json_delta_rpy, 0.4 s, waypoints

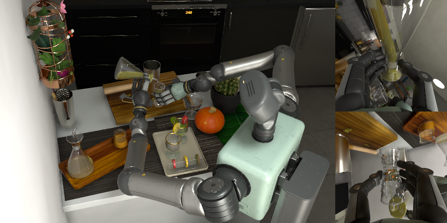R 645 -266 221, 83 25 -50, -28 96 1, 32, tips 0 -26 145, 23 22 146, 0 24 146, -23 22 146. L 701 -219 322, 48 -78 39, -56 7 83, 25, tips 0 24 145, 23 -25 146, 0 -19 146, -23 -20 147. Base. Camera -203 923 1403, 42 -62 -66, -82 -57 2

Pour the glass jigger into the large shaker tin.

{"right": {"position": {"x": -0.3, "y": 0.1, "z": 0.4}, "grip": 0.14, "thumb": {"thumb_x": 0.0, "thumb_y": 15.3, "thumb_z": -4.4}, "index": {"index_x": 0.0, "index_y": -8.7, "index_z": -2.8}, "middle": {"middle_x": 0.0, "middle_y": -8.9, "middle_z": -2.5}, "ring": {"ring_x": 0.0, "ring_y": -7.8, "ring_z": -2.4}}, "left": {"position": {"x": 4.5, "y": 3.4, "z": -8.9}, "rotation": {"roll": -7.8, "pitch": 8.9, "yaw": -0.6}, "grip": 0.08, "thumb": {"thumb_x": 0.0, "thumb_y": -16.1, "thumb_z": -5.5}, "index": {"index_x": 0.0, "index_y": 10.2, "index_z": -2.6}, "middle": {"middle_x": 0.0, "middle_y": 8.7, "middle_z": -2.8}, "ring": {"ring_x": 0.0, "ring_y": 8.0, "ring_z": -2.5}}}
